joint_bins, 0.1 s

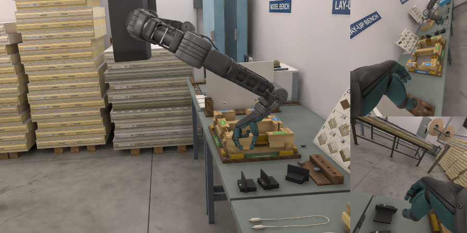R joints 60 66 -92 75 98 -94 -145, 370 -509 146, -4 -17 -98, -91 41 -3, 23, tips 15 28 124, 24 66 125, 6 67 125, -10 40 66. L joints 65 95 -77 125 102 -45 -28, 412 334 345, 0 0 -100, -64 77 0, 53, tips 15 -13 124, 23 -80 125, 6 -81 126, -10 -40 66. Torso joints 548. Base. Camera -64 -1671 657, 14 94 -30, 98 -16 -6

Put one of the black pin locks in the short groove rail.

133 128 115 127 124 133 116 63 128 128 128 128 128 128 128 128 128 128 128 128 128 128 128 128 128 128 128 139 128 128 128 128 128 128 128 128 128 128 128 128 128 128 128 128
